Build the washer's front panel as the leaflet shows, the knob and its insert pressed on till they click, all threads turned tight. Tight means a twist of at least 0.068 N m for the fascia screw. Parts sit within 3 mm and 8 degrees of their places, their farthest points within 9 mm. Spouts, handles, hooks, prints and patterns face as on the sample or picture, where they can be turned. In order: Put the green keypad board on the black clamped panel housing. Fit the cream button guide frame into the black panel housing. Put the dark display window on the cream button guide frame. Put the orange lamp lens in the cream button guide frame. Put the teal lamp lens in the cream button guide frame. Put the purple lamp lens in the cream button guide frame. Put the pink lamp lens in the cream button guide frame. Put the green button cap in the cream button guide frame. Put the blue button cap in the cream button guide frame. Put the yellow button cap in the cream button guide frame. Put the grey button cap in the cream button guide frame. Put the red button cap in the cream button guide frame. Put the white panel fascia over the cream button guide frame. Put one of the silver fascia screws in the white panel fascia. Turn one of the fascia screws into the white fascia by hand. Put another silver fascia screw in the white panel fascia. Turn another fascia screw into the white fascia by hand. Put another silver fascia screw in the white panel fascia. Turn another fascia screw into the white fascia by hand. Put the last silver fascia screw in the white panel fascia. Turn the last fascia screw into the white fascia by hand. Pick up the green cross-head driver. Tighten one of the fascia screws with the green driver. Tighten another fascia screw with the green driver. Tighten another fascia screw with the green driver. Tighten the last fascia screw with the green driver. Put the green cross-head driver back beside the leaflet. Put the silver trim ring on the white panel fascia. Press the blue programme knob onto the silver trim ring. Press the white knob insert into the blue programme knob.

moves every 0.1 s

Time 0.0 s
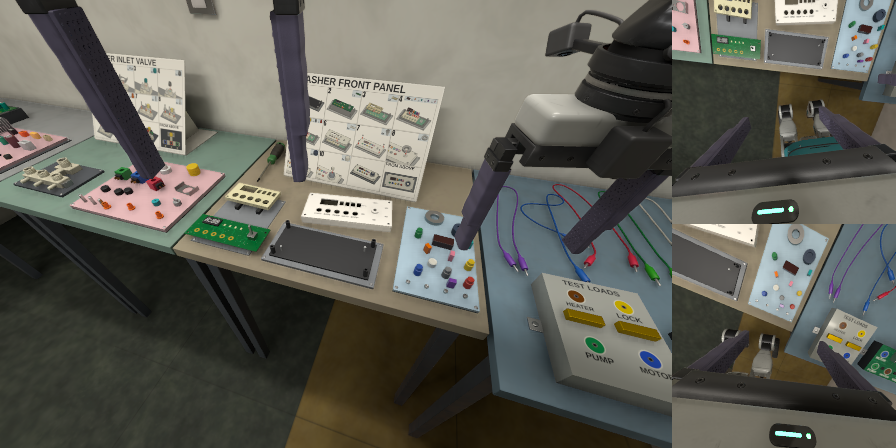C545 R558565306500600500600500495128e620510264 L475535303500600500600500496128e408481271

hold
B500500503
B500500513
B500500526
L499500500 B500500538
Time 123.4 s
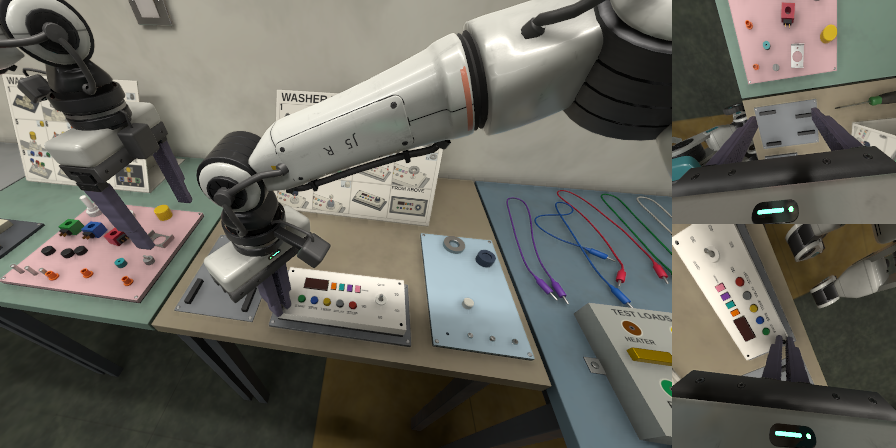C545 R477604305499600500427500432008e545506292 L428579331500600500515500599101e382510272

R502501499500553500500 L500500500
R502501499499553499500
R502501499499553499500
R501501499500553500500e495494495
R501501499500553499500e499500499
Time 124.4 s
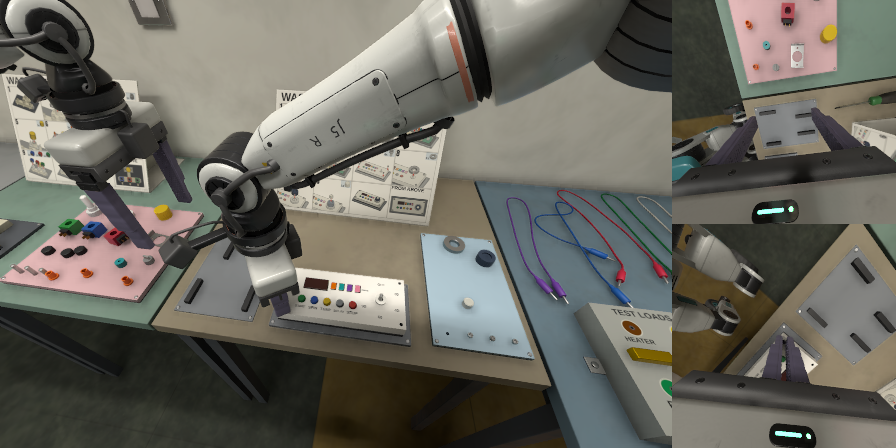C545 R477604305500600501458499591008e540499287 L428579331500600500515500599101e382510272

R500501500500511500500
hold
hold
hold
R500500500500478500500
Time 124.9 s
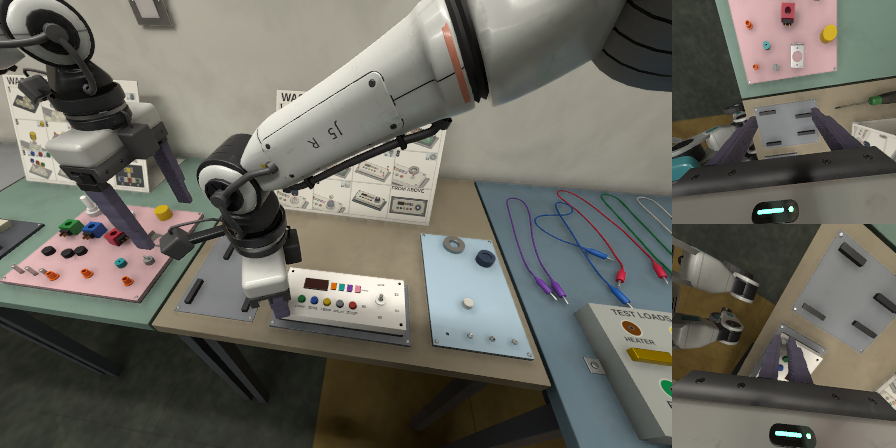C545 R477604305500600501472499596014e539498286 L428579331500600500515500599101e382510272

R500500500500456500500
R500500500500448500500
R500499500500448500500
R500500500500447500500
R500500500500447500500
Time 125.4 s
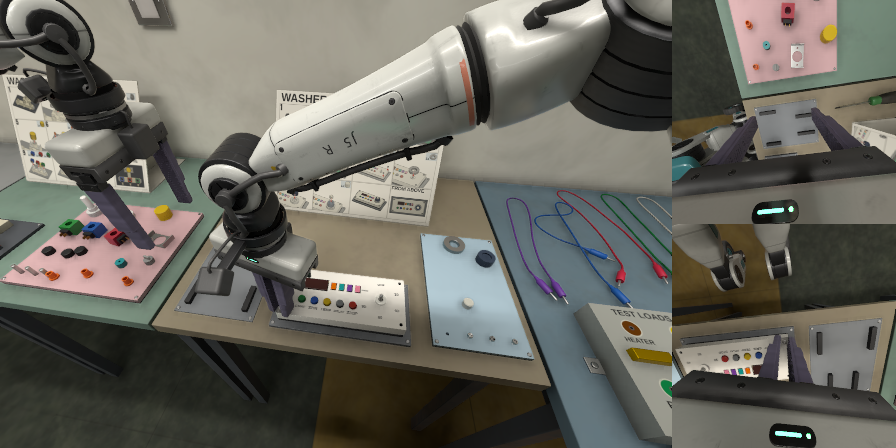C545 R477604304500600500405500530014e545505291 L428579331500600500515500599101e382510272

R500500500500448500500
R500500500500448500500
R500500500500447500500
R500500500500447500500
R500500500500448500500
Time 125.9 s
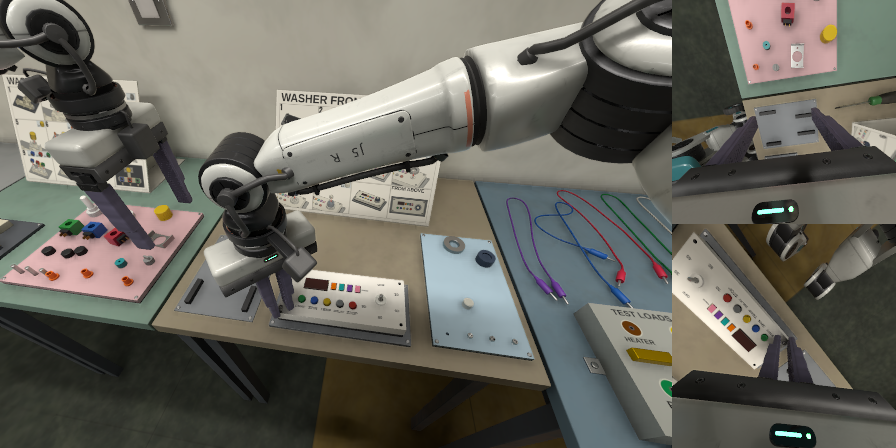C545 R477604304500600500423500437014e548513295 L428579331500600500515500599101e382510272

R500500500501448500500
R500500500500447500500
R500500500500447500500
R500500500500448500500
R500500500500447500500
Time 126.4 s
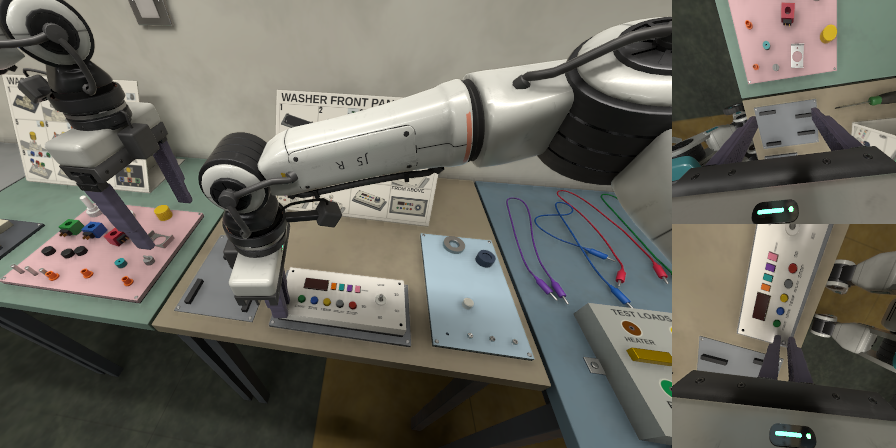C545 R477604304500600500511500401014e550518297 L428579331500600500515500599101e382510272

R500500500500447500500e501504501
R500500500500448500500
R500500500500448500500
R500500500500447500500
R500500500500447499500
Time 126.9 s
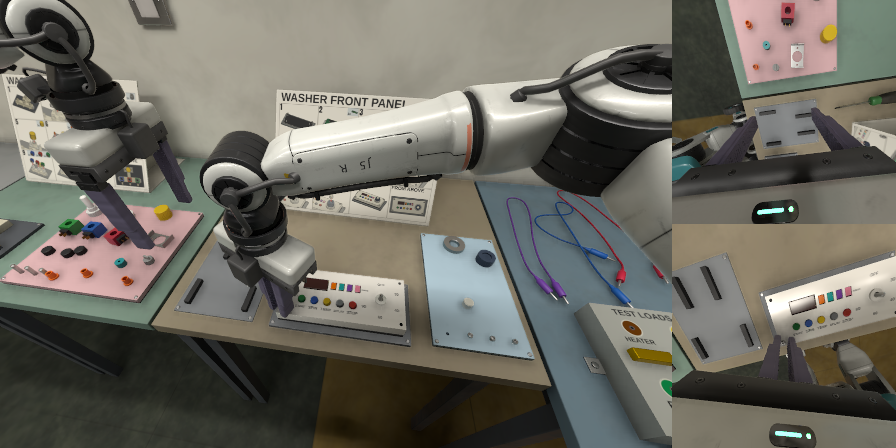C545 R477604305500600500589500455014e551522298 L428579331500600500515500599101e382510272

R500500500500447499500
R500500500500447500500
R500500500500448500500
R500500500500448500500
R499500500500447500500
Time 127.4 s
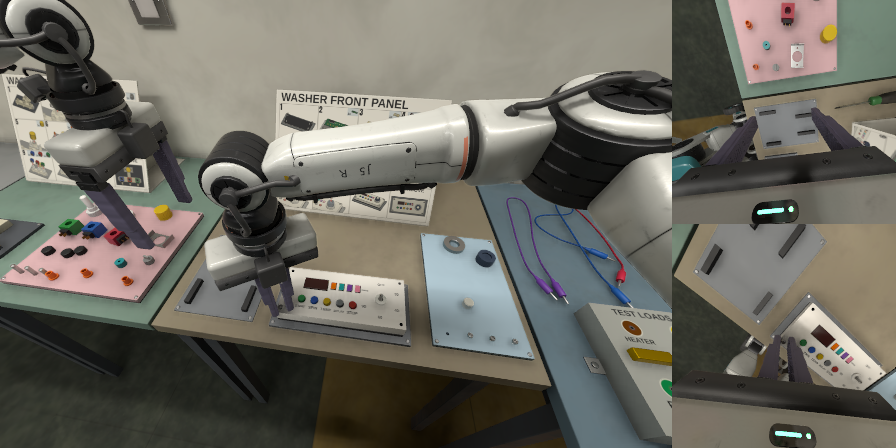C545 R477604305500600500587500550014e552526299 L428579331500600500515500599101e382510272

R500500500500447500500
R500500500500451500500
R500500500500470500500
R500500500500489500500
hold
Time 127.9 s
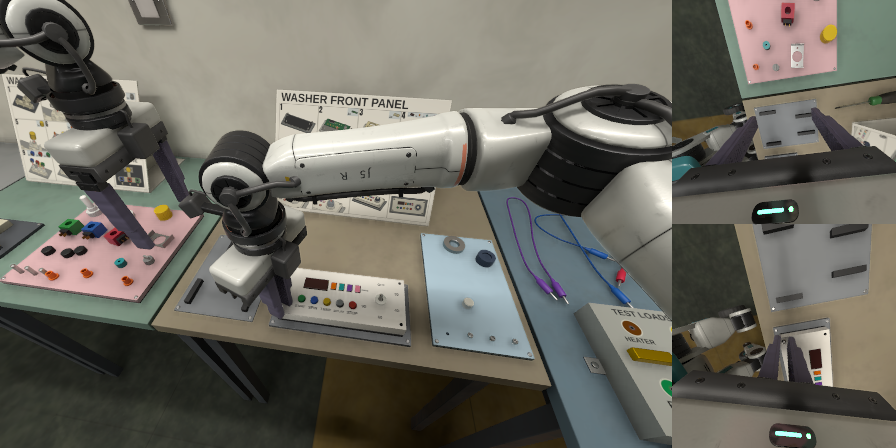C545 R477604304500600500546500589014e552528299 L428579331500600500515500599101e382510272

R500500500500500500487
hold
hold
hold
hold
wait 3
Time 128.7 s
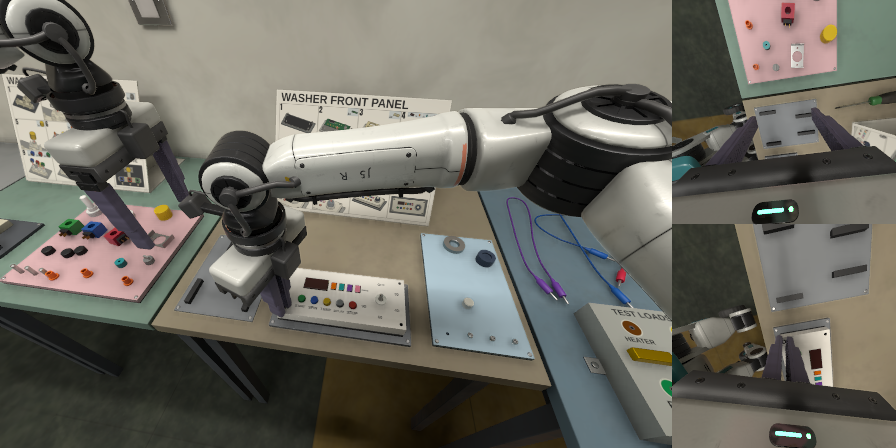C545 R477604304500600500546500589008e552528299 L428579331500600500515500599101e382510272

R500500500500522500500e499494499
R500500500500544500500
R500500500500552500500
R500500501500553500500
R501500501500553500500
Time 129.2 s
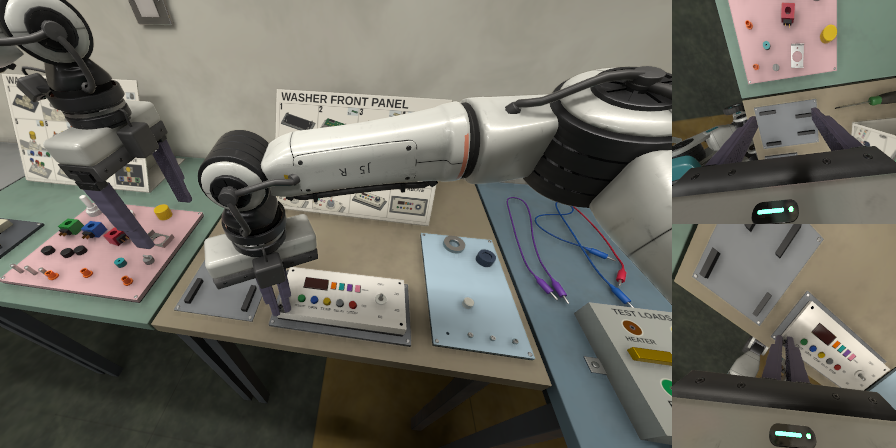C545 R477604304500600500593500536008e552525299 L428579331500600500515500599101e382510272

R501500501500553500500
R501500501500552499500
R501500501500552499500
R501500501500553500500e498490498
R502500501501553500500
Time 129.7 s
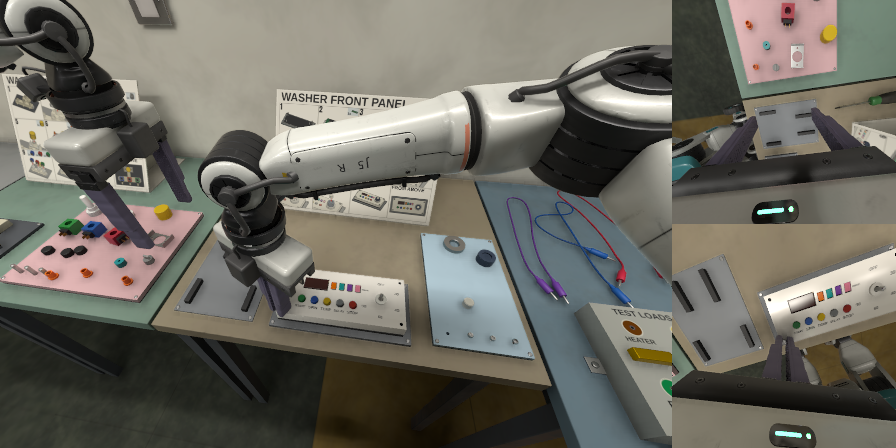C545 R477604304499600500582500442008e551522298 L428579331500600500515500599101e382510272

R502500501501553499500
R502500501500553499500
R502500500500553500500
R502500500500552500500
R502500500500552499500
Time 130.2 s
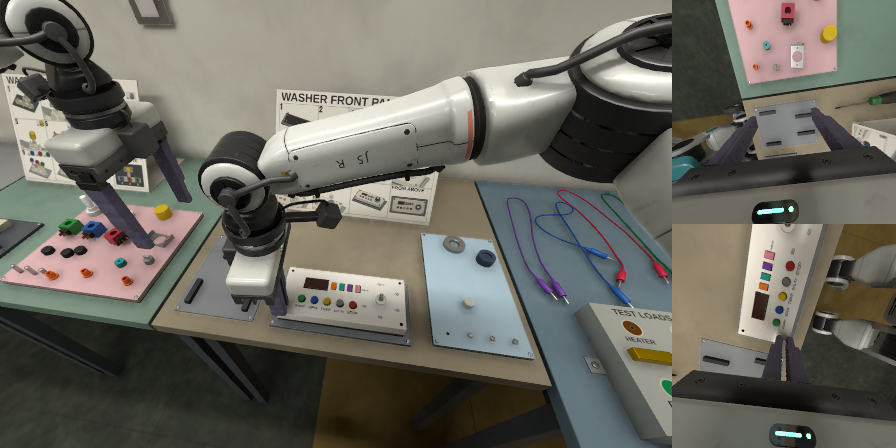C545 R477604304499600500496500400008e550518297 L428579331500600500515500599101e382510272

R502501500499553499500e495488496
R502501500499553499500
R502501499500553499500
R502501499500553499500
R502501499500552499500
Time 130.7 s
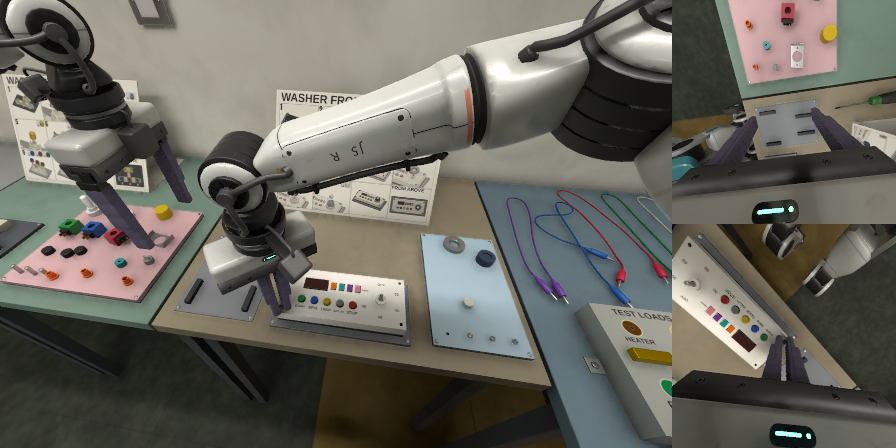C545 R477604305499600500414500449008e548512295 L428579331500600500515500599101e382510272

R502501499500552499500
R502501499500553500500
R501501499500553500500
R501501499499552499500
R501501499499552499500
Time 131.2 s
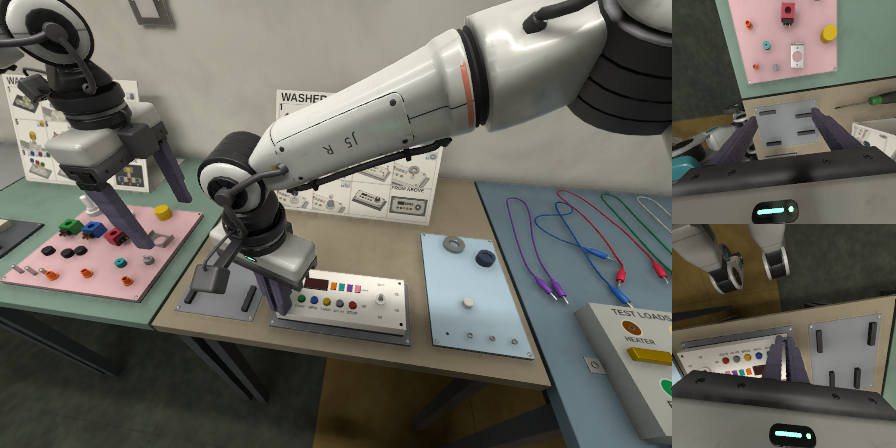C545 R477604305500600500410499544008e545506292 L428579331500600500515500599101e382510272

R501501499500552500500e490485490
R501501499500553500500
R501501499500549500510
R500501499500530499506
R500501500500511499500
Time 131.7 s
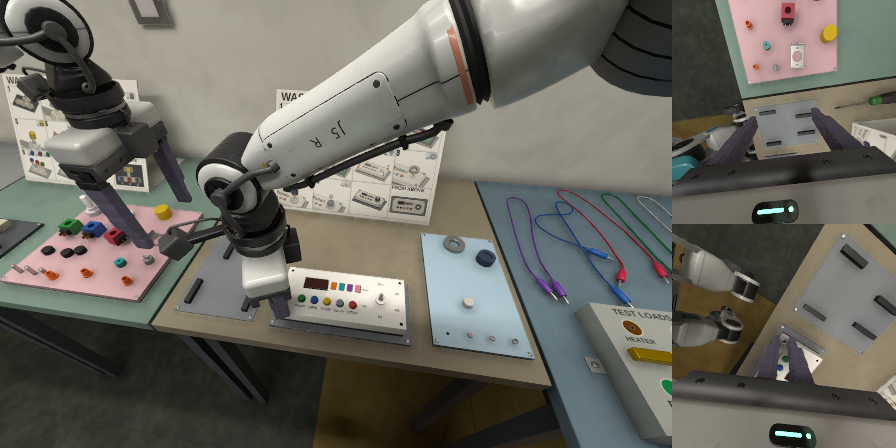C545 R477604304500600500475500597018e540499287 L428579331500600500515500599101e382510272

hold
hold
hold
hold
hold
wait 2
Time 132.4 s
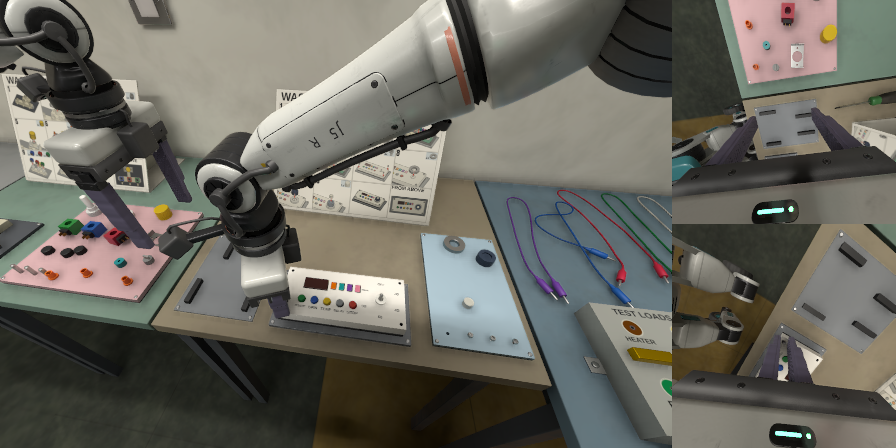C545 R477604305500600500475500597014e540499287 L428579331500600500515500599101e382510272

R500500500500478500500
R500500499500456500500
R501500500500448500500
R500500500500447500500
R500500500500447500500
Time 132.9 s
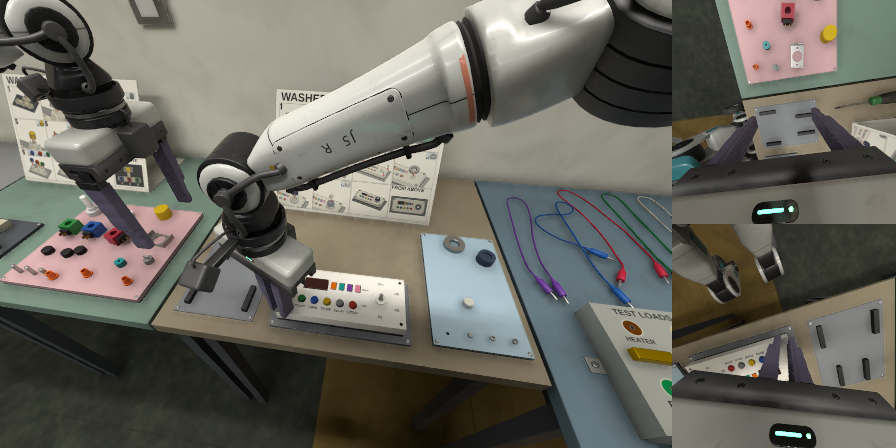C545 R477604304500600500412500548014e544505291 L428579331500600500515500599101e382510272

R500500500500447500500
R500500500500447500500
R500500500500447500500
R500500500500448500500
R500500500500448500500
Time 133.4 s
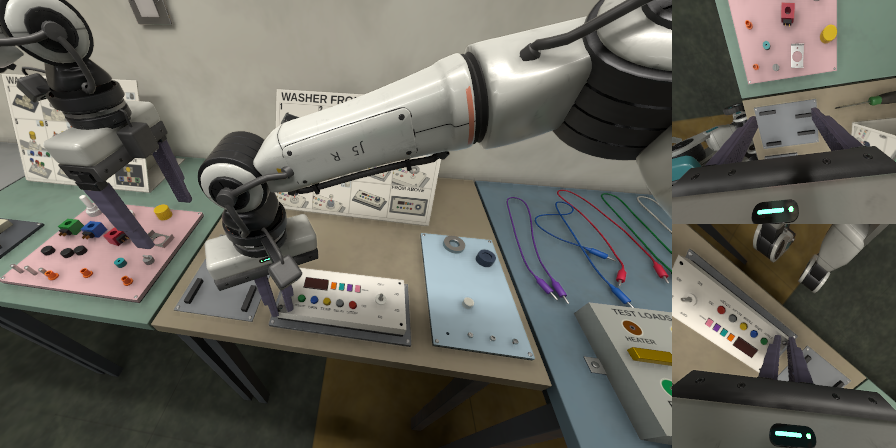C545 R477604304500600500412500453014e548512295 L428579331500600500515500599101e382510272

R500500500500447500500
R500500500500447500500
R500500500500447500500e502505502
R500500500500447500500
R500500500500448500500
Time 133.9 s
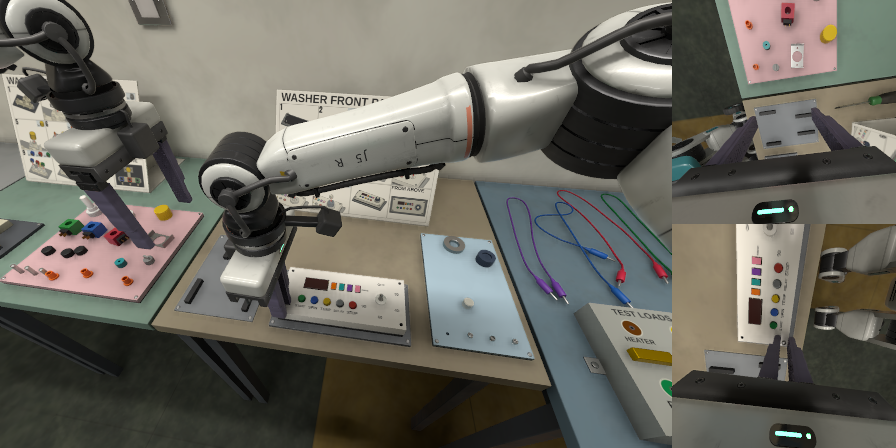C545 R477604304500600500492500400014e550517297 L428579331500600500515500599101e382510272

R500500500500448500500
R500500501500447500500
R500500500500447500500
R500500500500447500500
R500500500500447500500
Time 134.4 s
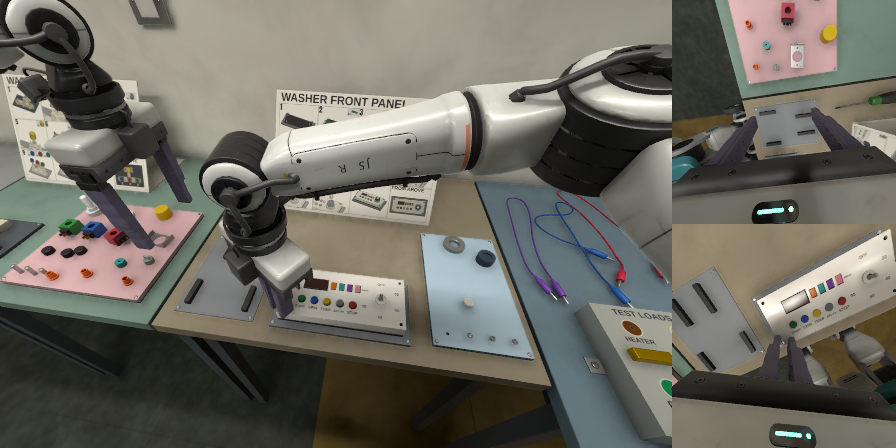C545 R477604304500600500573500431014e551522298 L428579331500600500515500599101e382510272

R500500500500447500500
R500500500500448500500
R500500500500448500500
R500500500500447500500
R500500500501447500500e499500500
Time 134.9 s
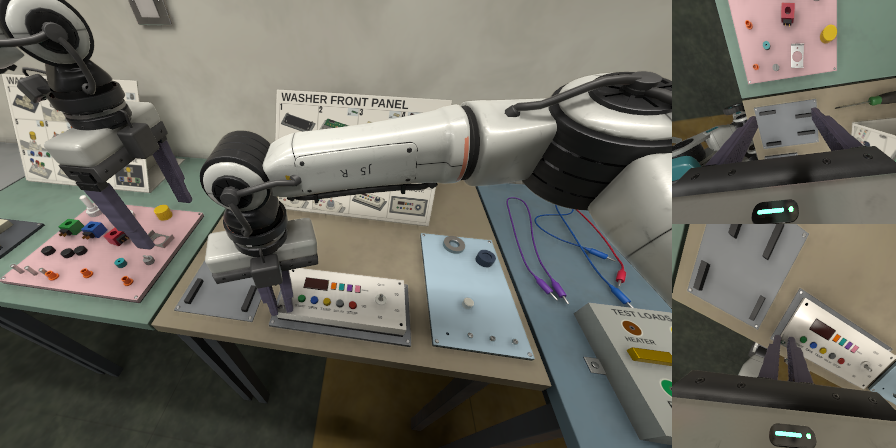C545 R477604305500600500594500533014e552526299 L428579331500600500515500599101e382510272

R500500500501447500500
R500499499500447499500
R500500500500451499500
R499500500500469500500
R500500500
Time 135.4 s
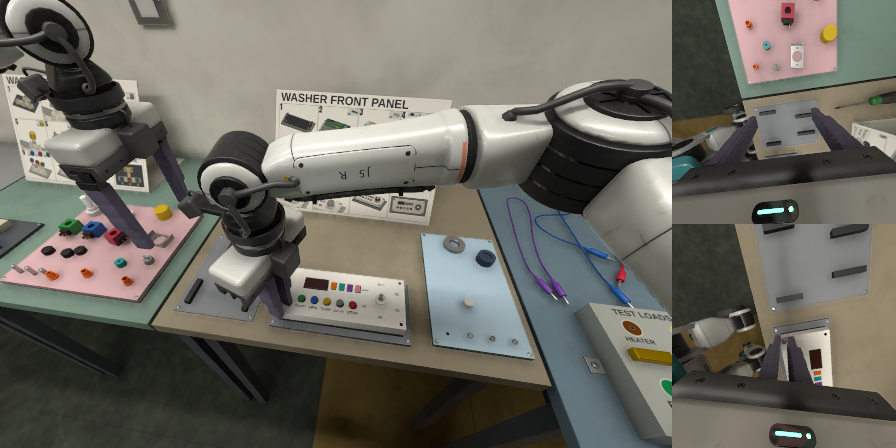C545 R477604304500600500544500590014e552527299 L428579331500600500515500599101e382510272

hold
R500500500500500500487
R500500500
hold
hold
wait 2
